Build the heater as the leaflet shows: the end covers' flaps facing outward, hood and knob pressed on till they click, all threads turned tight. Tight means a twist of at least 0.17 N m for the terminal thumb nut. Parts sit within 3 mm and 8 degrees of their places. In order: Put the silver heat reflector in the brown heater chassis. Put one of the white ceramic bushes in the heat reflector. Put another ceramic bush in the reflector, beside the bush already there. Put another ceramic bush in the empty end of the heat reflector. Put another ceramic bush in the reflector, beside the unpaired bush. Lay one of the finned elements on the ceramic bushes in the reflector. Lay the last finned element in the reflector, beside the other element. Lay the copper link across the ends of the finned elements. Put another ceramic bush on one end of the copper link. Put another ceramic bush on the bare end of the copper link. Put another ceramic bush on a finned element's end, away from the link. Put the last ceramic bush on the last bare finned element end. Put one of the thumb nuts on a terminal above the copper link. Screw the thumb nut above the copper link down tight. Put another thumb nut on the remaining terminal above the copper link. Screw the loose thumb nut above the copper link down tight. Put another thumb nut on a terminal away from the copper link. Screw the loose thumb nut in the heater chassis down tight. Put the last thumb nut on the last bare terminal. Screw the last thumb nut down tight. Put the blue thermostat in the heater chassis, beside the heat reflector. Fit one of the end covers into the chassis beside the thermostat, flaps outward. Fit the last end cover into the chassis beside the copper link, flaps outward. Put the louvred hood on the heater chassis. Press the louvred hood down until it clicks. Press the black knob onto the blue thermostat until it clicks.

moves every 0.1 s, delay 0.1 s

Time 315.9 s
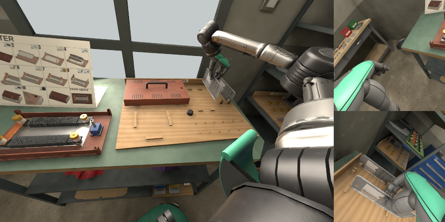C544 R564572382502600501599498516001t515539624i523556625m506554625r490541558l479541553e591526310 L371571225501600498592499460096t515512623i521394624m504394625r487393622l472396602e410529132 E465537

R442500455e482477507
R442499455499502501500e477474508
R443500454r499501499e473476509
R443500454e467480511
R443500455498501501500e462484512
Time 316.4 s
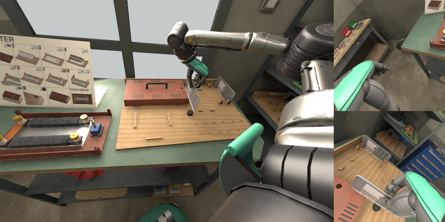C544 R534572358501600502599499513001t515539624i523556625m506554625r490542556l478542551e582515313 L371571226501600498592499460096t515512623i521394624m504394625r487393622l472396602e410529132 E465537

R442500455e457485511
R442500455498501501500e451485509
R442500454e447479503
R443500455499501501500e444480499
R447499458e447486497
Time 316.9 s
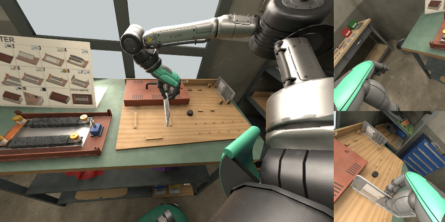C544 R504572335501600500599499512001t515539624i523556625m506554625r490542556l478542551e559506318 L371571226501600498592499460096t515512623i521394624m504394625r487393622l472396602e410529132 E465537

R454500464e452485492
R473501478e470488492
R490500491
hold
hold
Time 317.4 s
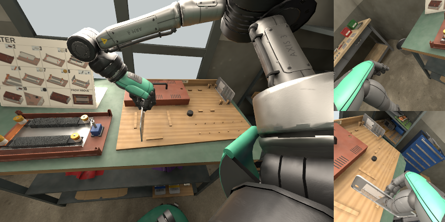C544 R486573321501600500599499511001t515539624i523556625m506554625r490542556l478542551e540500316 L371572226501600499592499460096t515512623i521394624m504394625r487393622l472396602e411529132 E465537

hold
hold
hold
hold
hold
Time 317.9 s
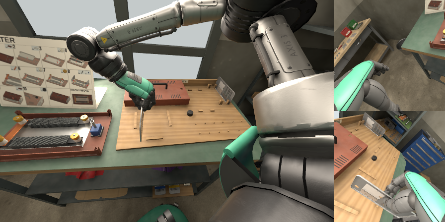C544 R486573321500600500599500511001t515539624i523556625m506554625r490542556l478542551e540500315 L371572226501600499592499460096t515512623i521394624m504394625r487393622l472396602e410529132 E465537

B502503500
B507512500
B515526500
B522538501
B527546501
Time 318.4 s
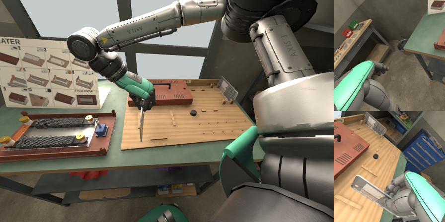C544 R486573321499600500599501511001t515539624i523556625m506554625r490542556l478542551e540500315 L370571226500600499592499460096t515512623i521394624m504394625r487393622l472396602e411529132 E465537

B529549501
B528548500
B524542501
B519532501
B512519500
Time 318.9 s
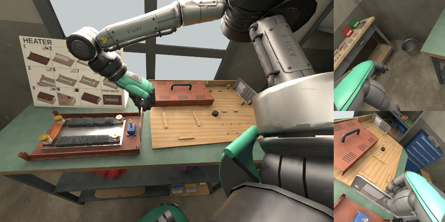C544 R486573321501600500599499511001t515539624i523556625m506554625r490542556l478542551e543500316 L371572226501600499592498460096t515512623i521394624m504394625r487393622l472396602e413529132 E465537

hold
hold
hold
hold
hold
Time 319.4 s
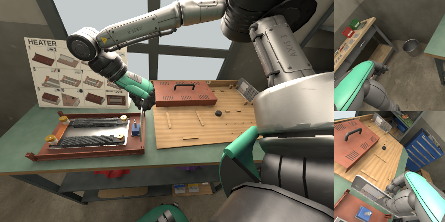C544 R486573321500600500599500511001t515539624i523556625m506554625r490542556l478542551e539500315 L370571226501600499592499460096t515512623i521394624m504394625r487393622l472396602e409529132 E465537

hold
hold
hold
hold
hold
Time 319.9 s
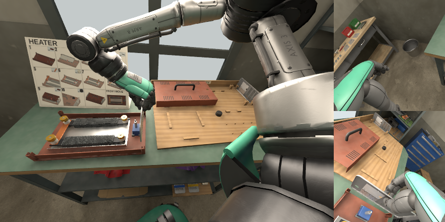C544 R486573321500600500599500511001t515539624i523556625m506554625r490542556l478542551e539500315 L370571226501600499592499460096t515512623i521394624m504394625r487393622l472396602e410529132 E465537

R499513501500499499500
R499525501500497497500
R500521501
hold
hold
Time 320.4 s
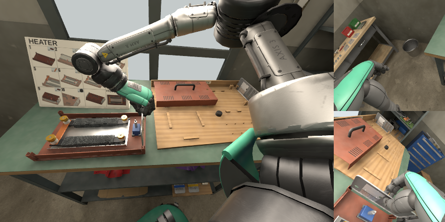C544 R486580321503600500599497514001t515539624i523556625m506554625r490542556l478542551e537503316 L371572226501600498592499460096t515512623i521394624m504394625r487393622l472396602e410529132 E465537

hold
hold
R500500500
R500501500
R501503499501499500500
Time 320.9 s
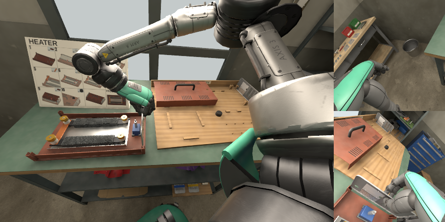C544 R486580321503600500599497514001t515539624i523556625m506554625r490542556l478542551e537503317 L371572226501600499592499460096t515512623i521394624m504394625r487393622l472396602e410529132 E465537

R501504499t500509497r500501500
R500503500
R500503500
R500505500
R500506500
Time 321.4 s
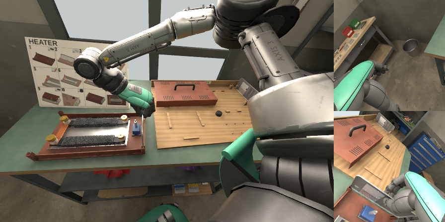C544 R486582321503600501599497515001t515539624i523556625m506554625r490543556l478542551e537504317 L371572226501600499592499460096t515512623i521394624m504394625r487393622l472396602e410529132 E465537

R500504500
hold
R500500499
hold
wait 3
R501505500
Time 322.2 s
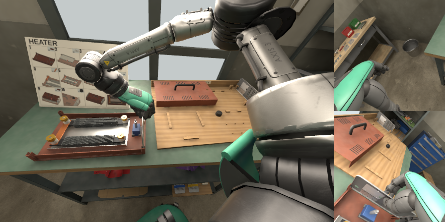C544 R486584321503600501599497515001t515539624i523556625m506554625r490543556l478542551e536505317 L371572226501600499592499460096t515512623i521394624m504394625r487393622l472396602e410529132 E465537

R501512500501500500500
R501516500
R500515499501500501500t500506498i500497499m500497499
R500510499t500502500i500499500m500499500
R500505500t500499500i500501500m500501500
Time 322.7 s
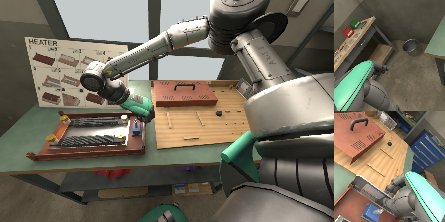C544 R486591321502600502599498515001t515539624i523556625m506554625r490543556l478542551e535507318 L371572226501600499592499460096t515512623i521394624m504394625r487393622l472396602e410529132 E465537

Rt500499500i500501500m500501500
Rt500498500i500502500m500502500
Rt500498500i500503500m500503500
Rt500495500i500505500m500506500r500499501l500499501
Ri500503500r500499502
Ri500502500r500498506l501498505
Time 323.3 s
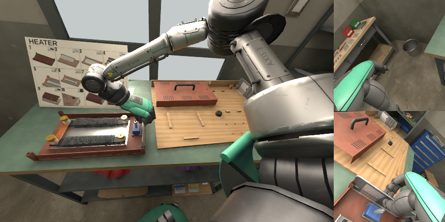C544 R486591321502600502599498515008t515536625i523560625m506558625r490543556l478542551e535508318 L371572226501600499592499460096t515512623i521394624m504394625r487393622l472396602e410529132 E465537

R501497500r500499504l501499504
R501485500t500499500
R503474502t500498500i500501500m500502500r500498503l501499503e507486495
R516475517498500499500r500498503
R531483533496500499500t500499500m500501500r500499503l500499503
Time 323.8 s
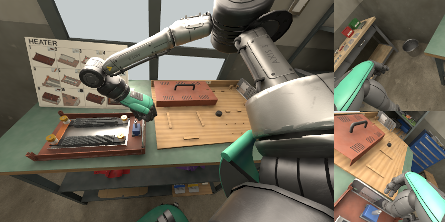C544 R486587321502600502599498515014t515532624i523562625m506561625r490541561l479540555e537505317 L371572226501600499592499460096t515512623i521394624m504394625r487393622l472396602e410529132 E465537

R542492547493500499500r500500502
R547498552490500499500
R549500553489500498500r500501501l500501501e532509502
R547500552490499498500r500501501
R543500547493499498500
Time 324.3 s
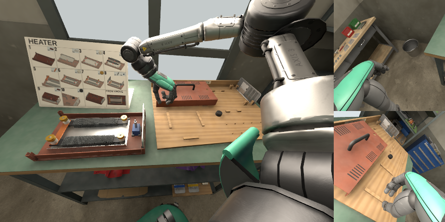C544 R507581343504599487599498515017t515531624i523562625m506563625r490539565l478539559e555507319 L370571226501600499592499460096t515512623i521394624m504394625r487393622l472396602e410529132 E465537

R537501540495500499500r500500501
R523500524
hold
hold
R499499500
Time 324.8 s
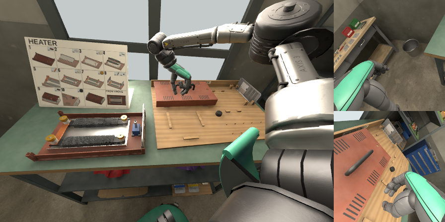C544 R523581359504598479599499516017t515531624i523562625m506563625r490540566l478539560e562511319 L370571226501600499592499460096t515512623i521394624m504394625r487393622l472396602e410529132 E465537

hold
B498497500
B495491500
B491484500
B487478500
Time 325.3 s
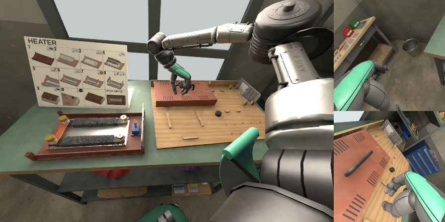C544 R523581360505598480599498516017t515531624i523562625m506563625r490540566l478539560e563511319 L371572226501600499592498460096t515512623i521394624m504394625r487393622l472396602e411529132 E465537

B483472500
B480466500
B477462499
B475458499
B474455500
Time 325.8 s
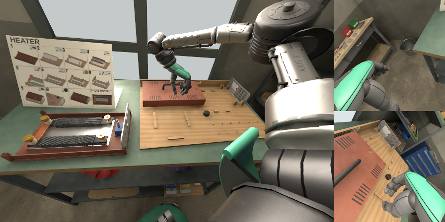C544 R523581360505598480599498516017t515531624i523562625m506563625r490540566l478539560e565511320 L371572226501600499592498460096t515512623i521394624m504394625r487393622l472396602e413529133 E465537

B473453500
B472453499
B472453499
B472454500
B474455500
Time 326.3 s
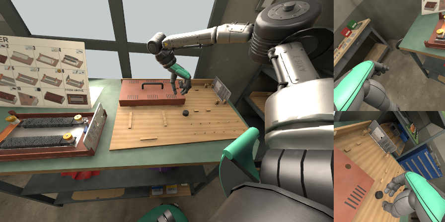C544 R522581360505598480599498516017t515531624i523562625m506563625r490540566l478539560e565511319 L371572226501600499592499460096t515512623i521394624m504394625r487393622l472396602e413529132 E465537

B476458500
B478463499
B480468499
B484473500
B487478500
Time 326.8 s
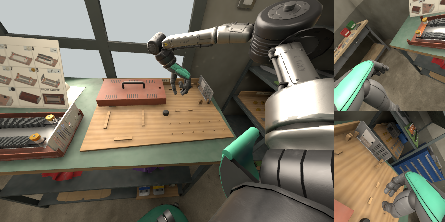C544 R522582360505598479599499516017t515531624i523562625m506563625r490540566l478539560e561511319 L370571226501600498592499460096t515512623i521394624m504394625r487393622l472396602e410529132 E465537

B491485500
B495492500
hold
hold
hold
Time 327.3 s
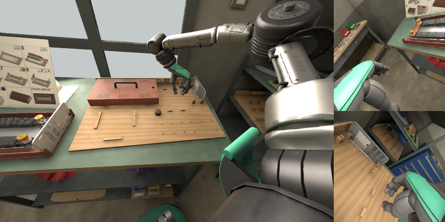C544 R522581360505598480599499516017t515531624i523562625m506563625r490540566l478539560e561511319 L370571226501600498592499460096t515512623i521394624m504394625r487393622l472396602e410529132 E465537

hold
hold
hold
hold
hold
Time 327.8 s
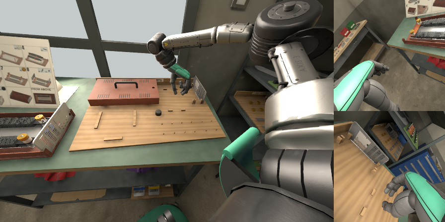C544 R522581360505598480599498516017t515531624i523562625m506563625r490540566l478539560e562511319 L370571226501600499592499460096t515512623i521394624m504394625r487393622l472396602e410529132 E465537

R516494517
R533489535
R544491547
R548497551
R549500553e499516505
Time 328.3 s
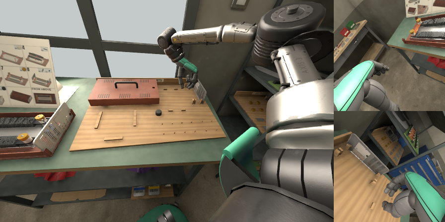C544 R533578372505598479599499516017t515531624i523562625m506563625r490540566l478539560e565512319 L371572226501600499592499460096t515512623i521394624m504394625r487393622l472396602e410529132 E465537

R548501552e494522508
R543506546e486523508
R536510537e482523508
R521508522e488516504
hold
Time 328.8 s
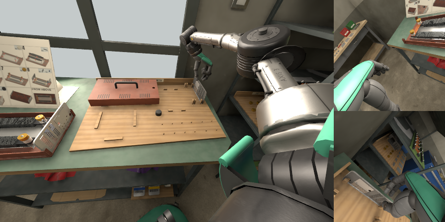C544 R556580396504598478599499515017t515531624i523562625m506563625r490540566l478539560e559523323 L370572226501600499592499460096t515512623i521394624m504394625r487393622l472396602e410529132 E465537

hold
hold
R500507500501499500500
R501514501501499500500
R501520500
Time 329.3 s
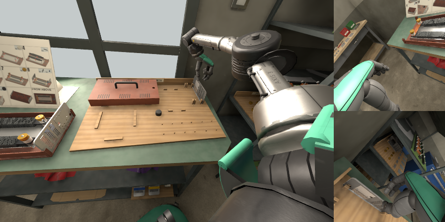C544 R558581398505598480599498516017t515531624i523562625m506563625r490540566l478539560e559525324 L370572226501600499592499460096t515512623i521394624m504394625r487393622l472396602e410529132 E465537

R500522500501500500500t500503500i500497500m500497500
R500516500t500505500i500495500m500495500
R500508500t500505500m500495500
R500503500t500505500i500495500m500495500
Rt500505500i500495500m500495500
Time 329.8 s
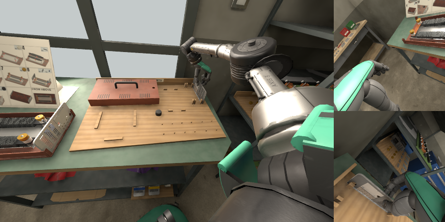C544 R558591398505598481599498517009t515535624i524558625m506559625r490540566l478539560e559528324 L370572226501600499592499460096t515512623i521394624m504394625r487393622l472396602e410529132 E465537

Rt500505500i500495500m500495500
R500500500t500501500i500497500m500495500
Rt500504498i499498499m500499499r500500499
Rt501509497i499496498m499498498r500500497l501500498
Rt501512496i499496498m499498498
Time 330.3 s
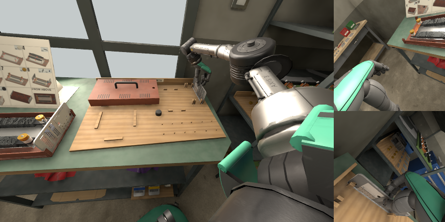C544 R558591399505598481599498517002t515537625i524555626m507553626r490540566l478539560e559528324 L370572226501600499592499460096t515512623i521394624m504394625r487393622l472396602e410529132 E465537

Ri499494498m499496498r500500497l501500497
R500497500r500500497
R500491500r500500497l500500498
R500478500m500496498r500500497l500500498
R500461499
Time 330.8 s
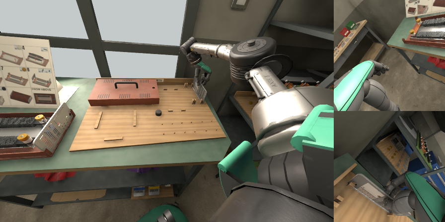C544 R558590399505598481599498517001t515539624i524555626m506554625r490540562l479540556e559528324 L370572226501600499592499460096t515512623i521394624m504394625r487393622l472396602e410529132 E465537

R500449499r500501497l500501498
R500445499
R499446500r500501498l500501498
R500447500
R500459500r500501498l500501498
